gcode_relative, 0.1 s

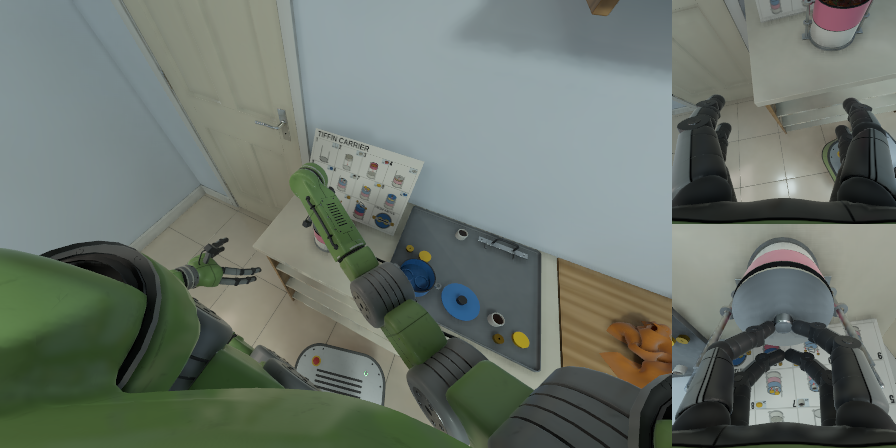R 552 130 133, 31 -14 -94, 41 91 0, 17, tips 18 -17 147, 18 16 146, -18 8 144, -18 -6 143. L 329 375 133, 69 -24 -68, -44 -89 -12, 126, tips 18 74 147, 18 -74 147, -18 -74 147, -18 74 147. Base. Camera 102 17 768, 55 12 -83, 21 -98 0

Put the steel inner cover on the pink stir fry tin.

T1 G91 G1 X1.3 Y-0.8 Z-1.1 A0.8 B0.8 C0.0 S2.0
